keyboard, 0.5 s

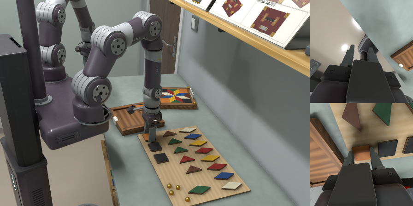R 22 733 1038, 0 100 0, 34 0 -94, 49. L -318 597 1452, 1 100 1, 82 -1 -57, 42. Base. Camera 756, 3 48 88, 100 -6 0

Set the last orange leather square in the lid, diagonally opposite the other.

R> a8 r25 w8 q1 x6
